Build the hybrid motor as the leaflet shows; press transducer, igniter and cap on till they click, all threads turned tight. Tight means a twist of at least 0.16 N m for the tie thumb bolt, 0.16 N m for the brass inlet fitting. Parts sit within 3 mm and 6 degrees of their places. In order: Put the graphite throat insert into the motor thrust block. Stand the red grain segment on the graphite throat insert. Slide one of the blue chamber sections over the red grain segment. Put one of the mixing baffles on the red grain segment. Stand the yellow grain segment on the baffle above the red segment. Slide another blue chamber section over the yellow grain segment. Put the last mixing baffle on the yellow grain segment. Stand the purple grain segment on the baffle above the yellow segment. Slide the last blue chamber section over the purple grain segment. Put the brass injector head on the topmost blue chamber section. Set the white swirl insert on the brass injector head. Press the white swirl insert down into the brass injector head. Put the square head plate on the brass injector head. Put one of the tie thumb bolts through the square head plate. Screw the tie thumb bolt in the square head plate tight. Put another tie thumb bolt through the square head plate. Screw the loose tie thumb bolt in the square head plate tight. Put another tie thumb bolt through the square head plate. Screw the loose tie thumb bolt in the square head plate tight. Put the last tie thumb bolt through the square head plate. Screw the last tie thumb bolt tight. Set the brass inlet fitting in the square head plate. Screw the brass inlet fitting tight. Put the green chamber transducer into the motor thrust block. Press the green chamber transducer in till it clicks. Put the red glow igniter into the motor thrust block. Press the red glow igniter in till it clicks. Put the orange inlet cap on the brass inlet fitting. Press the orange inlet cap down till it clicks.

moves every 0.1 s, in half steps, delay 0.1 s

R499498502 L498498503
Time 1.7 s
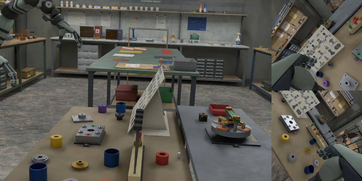C512 R387557510500600501599500511081t513490603i518589604m503590605r489590602e343491560 L420534630499600501401499489081t513510603i518411604m503411605r489410602e340496664

R499494502 L498494503
R496480502e503484500 L497482500e503484500
R496464502e503464500 L497466500e502466501
R496450502e500454500 L496452502e501454498
R498444503e497454500 L496444505e501456493
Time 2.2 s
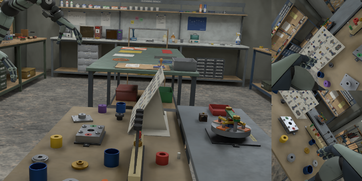C512 R387552510500600501599500511081t513490603i518589604m503590605r489590602e342487560 L420529629499600501401499489081t513510603i518411604m503411605r489410602e340492663

R499446502e497456500 L498446503e501458493
R499454502e501458498 L497454500e502458497
R497458500e503458500 L497456500e501458498
R496458502e503458500 L498458503e503458500
R496464502e506460499 L498464503e503460505
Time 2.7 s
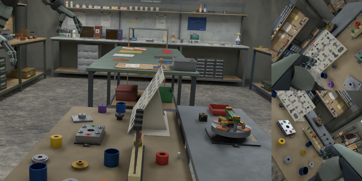C512 R387539509500600501599500511081t513490603i518589604m503590605r489590602e342475560 L420516629499600501401499489081t513510603i518411604m503411605r489410602e340480662

R498478503e508470499 L498480503e505470507
hold
hold
hold
L496496502
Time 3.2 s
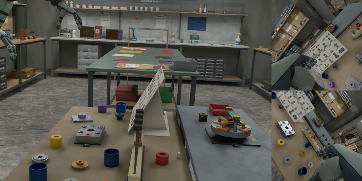C512 R387535510500600501599500511081t513490603i518589604m503590605r489590602e343469560 L420513630499600501401499489081t513510603i518411604m503411605r489410602e341474664

hold
B502497501
B507490502
B515481505
B523471507
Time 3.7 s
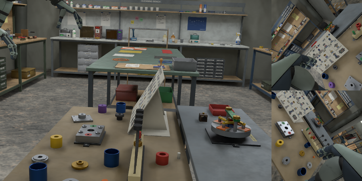C512 R388535509500600501599500511081t513490603i518589604m503590605r489590602e344469558 L420512629499600500401500489081t513510603i518411604m503411605r489410602e342474662

B529463509
B534456511
B538452513
B540449513
B540448513
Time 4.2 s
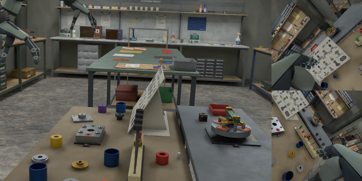C512 R413535492500600501599500515081t513490603i518589604m503590605r489590602e364469542 L441513613499600501401499485081t513510603i518411604m503411605r489410602e358474646

B540448513
B539451513
B535455512
B530461510
B524468508
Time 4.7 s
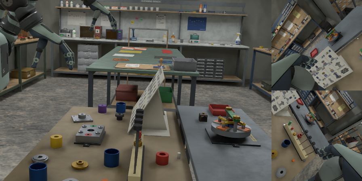C512 R442536474499600501598500520081t513490603i518589604m503590605r489590602e391469522 L464513596499600501402499480081t513510603i518411604m503411605r489410602e380474625

B518477506
B510487503
hold
hold
hold
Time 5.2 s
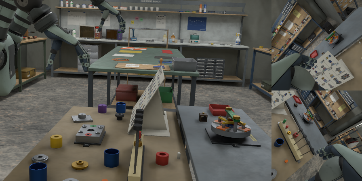C512 R452535469499600501598500521081t513490603i518589604m503590605r489590602e401469515 L472513591499600501402499479081t513510603i518411604m503411605r489410602e388473618

hold
hold
hold
hold
hold
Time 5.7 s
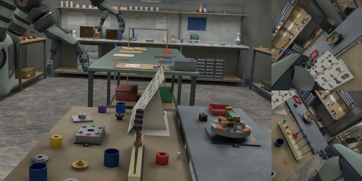C512 R451535469499600501598500521081t513490603i518589604m503590605r489590602e402469514 L471513592499600501402499479081t513510603i518411604m503411605r489410602e389474617

hold
hold
hold
hold
Li501500500r500513501
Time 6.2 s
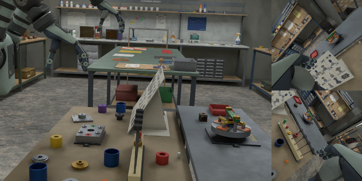C512 R451535469500600501598500521081t513490603i518589604m503590605r489590602e402469514 L471513592499600501402499479081t513510603i518411604m503411605r489410602e389474617

Li502500500m501500500r500537494
Lm502500500r502553471
Lr502542456
hold
hold
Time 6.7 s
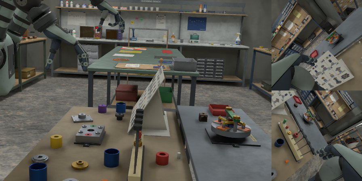C512 R451535469500600501598500521081t513490603i518589604m503590605r489590602e402469514 L471513592499600501402499479081t513510603i520411604m505411605r491465569e389474617

Lr500501494
L498500503t500499500i500504501m500501500r500500496
L498516512t500496501i500507501m500504500
L500536526t500493501i500507501m500508500
L503560541t500492501i500505500m500510500
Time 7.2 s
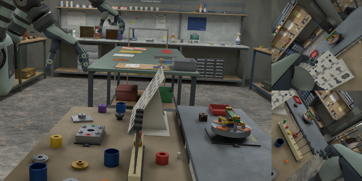C512 R451535469500600501598500521081t513490603i518589604m503590605r489590602e402469514 L471515593499600501402499479081t513508604i520416605m505413605r491466556e389474619

L506576553t500493500i500505500m500505500
L505586558t500495500m500505500
L505588558t500491501i500504501m500505500r500500499
L505588558t500499500i501500500m500501500
L505588558t499500500i501500500m500501500
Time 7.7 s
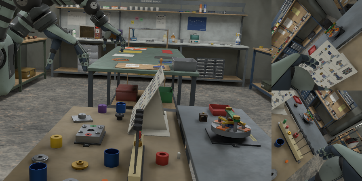C512 R451535469500600501598500521081t513490603i518589604m503590605r489590602e402469514 L473534605499600501402499479064t513499605i520423606m505422605r491466556e392479635

L505588558t500502499i500500499
L506590556t500501500e520544552
L505590555e520548549
L505590555
L505588555
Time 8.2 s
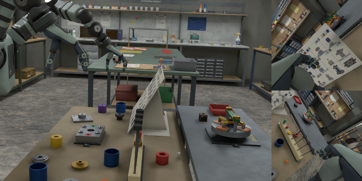C512 R451535469500600501598500521081t513490603i518589604m503590605r489590602e402469514 L476560621499600500402499479063t513499605i520423605m505423605r491466555e396489649

L505588555
L505588555
L506590553
L506590553
L505590552500500500500
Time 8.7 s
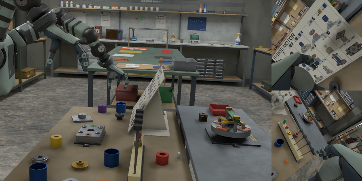C512 R451535469500600501598500521081t513490603i518589604m503590605r489590602e401469514 L478584636499600500402499479063t513499605i520423605m505423605r491466555e400502659

L504590549e514562524
L506590548
L503584541
L504572531
L501556518
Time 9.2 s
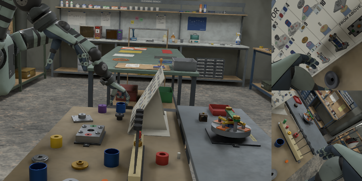C512 R451535469500600501598500521081t513490603i518589604m503590605r489590602e401469514 L480608648499600500402499480063t513499605i520423605m505423605r491466555e403516664

L500538510
L498520503
hold
hold
hold
hold
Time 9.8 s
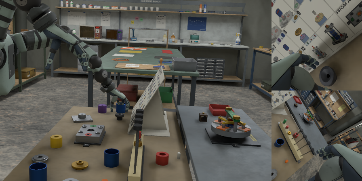C512 R451535469500600501598500521081t513490603i518589604m503590605r489590602e401469514 L481615649499600500402499480063t513499605i520423605m505423605r491466555e405522664

hold
L497496500
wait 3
L501510496t500498500i500504500m500503500
L503522492498502499500t500496500i500506500m500505500
L502524494i500506500m500505500
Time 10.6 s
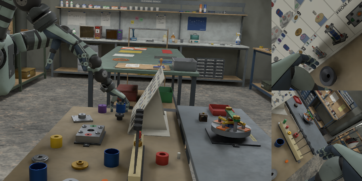C512 R451535469500600501598500521081t513490603i518589604m503590605r489590602e401469514 L481615649499600500402499479062t513498605i520424605m505423605r491466555e405522664

L500518500t500496500i500506500m500505500
L499508502500500500500t500496500i500506500m500505500
Lt500496500i500506500m500505500
Lt500496500i500505500m500505500
Lt500496500i500505500m500505500
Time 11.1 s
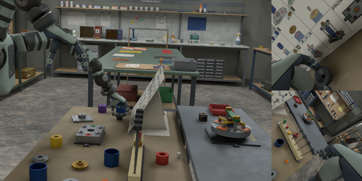C512 R451535469500600501598500521081t513490603i518589604m503590605r489590602e401469514 L481620649499600499402499480048t513493605i520433605m505431605r491466555e406525664

Lt500496500i500500501m500505500
Lt500501500i500499500m500505500
Lt500499500i500501500m500501500
Lt500493499i500504499m500503499
Lt501486498i500507499m500505498r500500498
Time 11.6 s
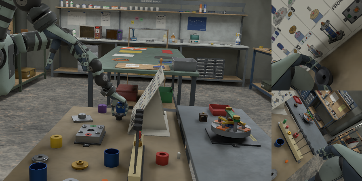C512 R451535469500600501598500521081t513490603i518589604m503590605r489590602e401469514 L481619649499600499402499480044t513492605i520435605m505436606r491466555e406525664

Lt501482498i499508499m500507498
Lt501484498r500500497
Lt501483498i499510499m500509498
Lr500500498
Lr500500498
hold
L497496498i499509498m500508498r500500498
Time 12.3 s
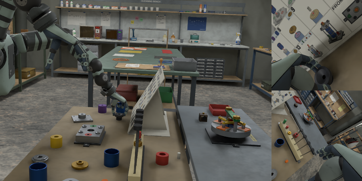C512 R451535469500600501598500521081t513490603i518589604m503590605r489590602e401469514 L481619649499600499402499480040t513490604i520437606m505437605r491466551e406525664

L495480491
L491464480r500499498
L480456454
L470460425e503472487
L464466410r500499499
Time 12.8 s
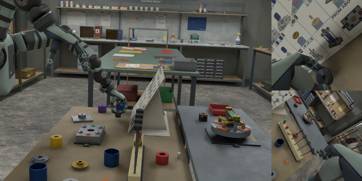C512 R451535469500600501598500521081t513490603i518589604m503590605r489590602e401469514 L479614644499600499402499480040t513490605i520437605m505437605r491466549e405521663

L462474406
L464478407
L464480407
L462482406
L461486408
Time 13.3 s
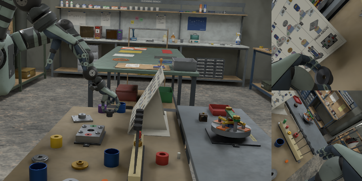C512 R451535469500600501598500521081t513490603i518589604m503590605r489590602e401469514 L470607620499600499402499480040t513490605i520437605m505437605r491465548e410514654

L459490406
L462492406e530496427
L462494406e528500420
L461498408e525504417
L465504419
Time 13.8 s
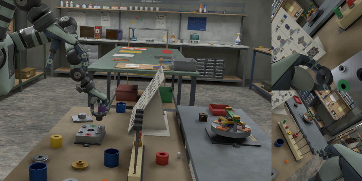C512 R451535469500600501598500521081t513490603i518589604m503590605r489590602e402469514 L461604597500600500402500480040t513490605i520437605m505437605r491465548e417511636

L471510434
L479514455
L487516474
L495510491500500500500
hold
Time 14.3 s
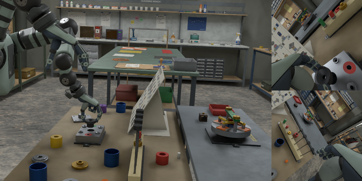C512 R451535469500600501598500521081t513490603i518589604m503590605r489590602e402469514 L453607580499600500402499480040t513490605i520437605m505437605r491465548e420513620

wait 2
L497498500
hold
L499500502
L500504503498500499500
L502506504497500498500
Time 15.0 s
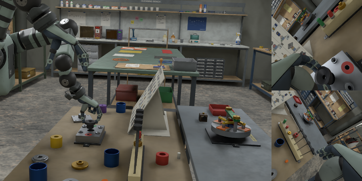C512 R451535469500600501598500521081t513490603i518589604m503590605r489590602e402469514 L453608579499600500402499480040t513490605i520437605m505437605r491465548e421514619

L502506504497500498500
L500506503
L499508502498500499500
L497508500
L496510502
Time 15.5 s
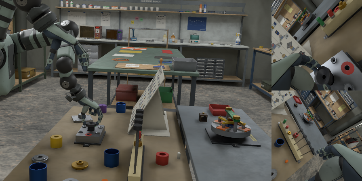C512 R451535469500600501598500521081t513490603i518589604m503590605r489590602e402469514 L454610579501600498402500481040t513490605i520437605m505437605r491465548e421515620

L498510503
L499510502
L497512500
L497498500
hold
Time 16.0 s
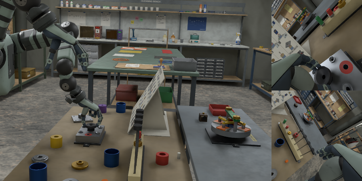C512 R451535469500600501598500521081t513490603i518589604m503590605r489590602e402469514 L454612579501600498402500480040t513490604i520437605m505437605r491465548e422517620

hold
L498496503
hold
hold
L497490500
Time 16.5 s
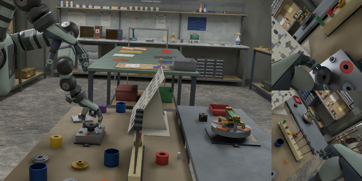C512 R451535469500600501598500521081t513490603i518589604m503590605r489590602e401469514 L454612579501600498402500481041t513490605i520437605m505437605r491465548e421516620

L497484500500502500500
L497486500500514500500
L499492502498526499500
L499496502498534499500
L499496502500534500500
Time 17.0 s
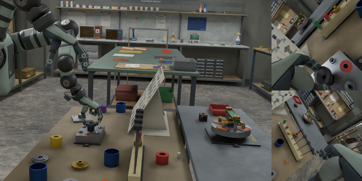C512 R451535469500600501598500521081t513490603i518589604m503590605r489590602e401469514 L454610579500600498401500490041t513490605i520437605m505437605r491465548e421514624

L499498502500534500500
L499498502498536499500
L499498502498536499500
L499498502500534500500e490510545
L497498500499532502500
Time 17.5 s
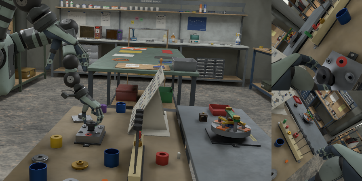C512 R451535469500600501598500521081t513490603i518589604m503590605r489590602e402469514 L454609579500600497402501522041t513490605i520437605m505437605r491465548e418514636

L497498500499526502500
L499498502498516499500
hold
hold
hold
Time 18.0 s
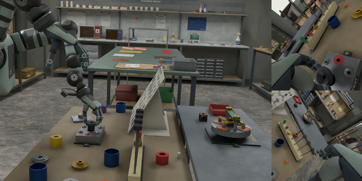C512 R451535469500600501598500521081t513490603i518589604m503590605r489590602e401469514 L454609579499600496408501540041t513490605i520437605m505437605r491465548e416515642

hold
hold
L498500503
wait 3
L497500500502500501500
L497502498
L497504498
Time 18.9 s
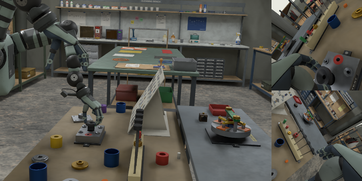C512 R451535469500600501598500521081t513490603i518589604m503590605r489590602e401469514 L454610579499600496408501540041t513490605i520437605m505437605r491465548e416515642

L497506500
L499508502
L499508502
L497508500
L497508500
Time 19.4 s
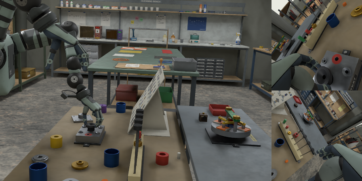C512 R451535469500600501598500521081t513490603i518589604m503590605r489590602e401469514 L454611579499600497408500540041t513490605i520437605m505437605r491465548e417517641

L497508500
L498508503
L498508503
L499510502
L497508500
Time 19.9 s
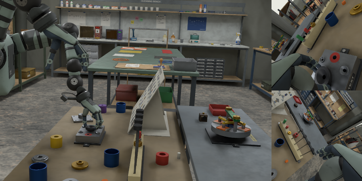C512 R451535469500600501598500521081t513490603i518589604m503590605r489590602e401469514 L454614579499600497408500540041t513490605i520437605m505437605r491465548e418518641

L497506500
hold
hold
L499498502
hold
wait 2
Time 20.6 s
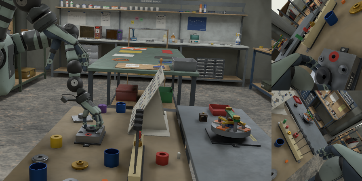C512 R451535469500600501598500521081t513490603i518589604m503590605r489590602e402469514 L454615579499600497408500540040t513490605i520437605m505437605r491465548e418519641

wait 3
Rr500496501
Ri501500500m501500500r500476499
Ri502500500r501449481
Rm502500500r502450459
Rr503470458
Rr502492471
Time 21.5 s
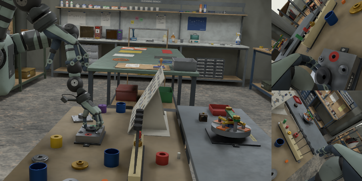C512 R451535469500600501598500521081t513490603i519589604m504590605r490542586e401469514 L454615579499600497408500540040t513490605i520437605m505437605r491465548e418519641

hold
Rr500500495
hold
Re485494496
Re473490492 Lt500482498m500507498r500499499
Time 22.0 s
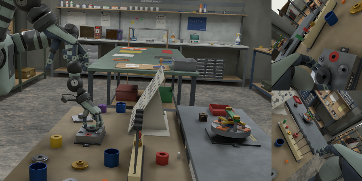C512 R451535469500600501598500521081t513489603i520589604m505590605r492534556e401469514 L454615579499600497408500540040t513490605i520437605m505437605r491465548e418519641

R501500506500504500500t500502501i500495501m500498500e476492499 Lt500488499i499505499m500505499
R519508518500514500500t500506501i500492501m500494500e500500523 L497498500t500497500i500501500m500501500r500501500
R541518535500522500500t500509501m500491500 Lt501500500i500499500m500499500r500501501
R563530550498526499500i500495500m500490500 L499498502t500501500
R575538560498526499500t500505500i500496500m500495500 Li500499500m500499500
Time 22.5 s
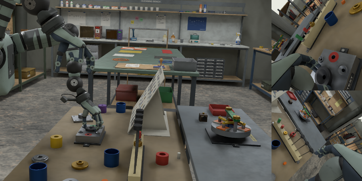C512 R457538473499600501599500510073t513496604i520581605m505583605r492534556e399468518 L454615579499600497408500540043t513492605i520436605m505436605r491465548e418519641

R580540563500526500500t500502500i500499500m500499500 Lt500501500i500499500
R580540561500528500500t500516501i500492501m500493500r500500499 L498490503t500503500i500496500m500496500
R578540559498528499500t500502500i500498500m500498500r500499500 L498470509500496500500t500507500i500492500m500491500r500501503
R578542562498526499500t500512500i500494500m500494500r500500499e527534547 L501456524500492500500t500508500i500489500m500488500r500501505
R578542562498526499500t500495499i500502499m500502500r500500501e517522526 L511454554501492498500t500509500i500488500m500487500
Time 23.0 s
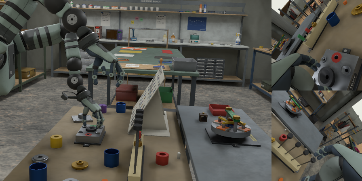C512 R479549489499600500599501485057t513506605i520575606m505576605r492534555e410477535 L454611580499600497408500538054t513496605i520430605m505430606r491465549e417517641

R577542561501528498500e518518512 L518460583503492500500r500500504
R577544561501528498500e526520503 L521470599502492501500t500502500r500500503
R578544562498528499500t500496500e534524496 L522478601500492500500
R578544559498526499500e543530491 L522484601500492500500
R576546558500526497500e552546498 L522486601500492500500
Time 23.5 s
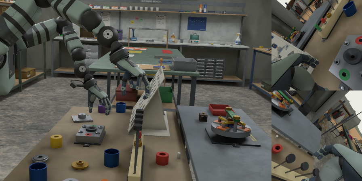C512 R499560503499600500593501463062t513502604i520577605m505577605r492534556e416483538 L460604600499600498405500532071t513503605i520420605m505419606r491466555e407511656

R576550555500528497500r500500499 L523488600500492500500
R573554556500524500500 L523490600502492501500
R571558556500514500500 L523492600503492500500
R564568548 L522494601503492500500
R544582532 L521494599500492500500e475518529
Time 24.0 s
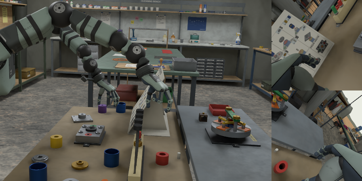C512 R521576520498600500583501444063t513501605i520577605m505577605r492534555e430499539 L467601630499600498403499524070t513502605i520420605m505419606r491466555e396511669

R523596516 L523496600500492500500
R508602506 L520500600501492498500
R500604500 L520500600503492500500
R497594498 L523502600503492500500
R497576498 L523506600502490501500
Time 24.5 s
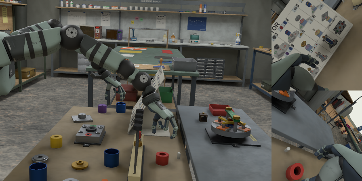C512 R526602523499600500583501444063t513501605i520577605m505577605r492534555e440519539 L474601657499600499401499517070t513502605i520420605m505419606r491466555e390515675

R498554499 L521510599500490500500
R498534499 L521514593501492498500
L517518582501492498500
R497502498 L513522564503492500500
L509522537503494500500
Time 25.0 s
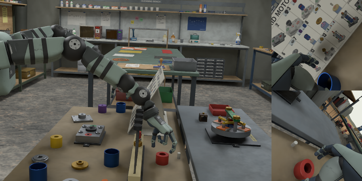C512 R526613523499600499583501445063t513501605i520577605m505577605r492534555e442528538 L480605682499600499400499509070t513502605i520420605m505419606r491466555e393522675

L505518517501494498500
L499510504
hold
L497498498
hold
